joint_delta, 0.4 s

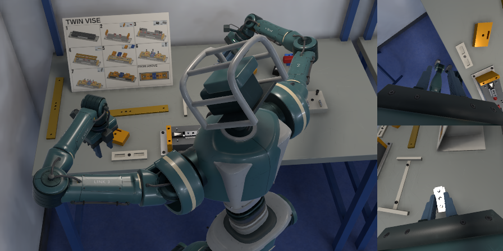R joints 86 64 -100 60 -45 72 -87, 534 -414 73, 19 60 -78, 95 -30 -1, 19. L joints 121 62 -112 122 -75 87 -111, 376 251 176, 1 -1 -100, 21 -98 1, 39. Torso joints 400. Base. Camera -560 648 1409, 51 -41 -75, -63 -77 -1

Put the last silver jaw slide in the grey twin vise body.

R520477494593443730232490 L501501500501500500500500 B500500500
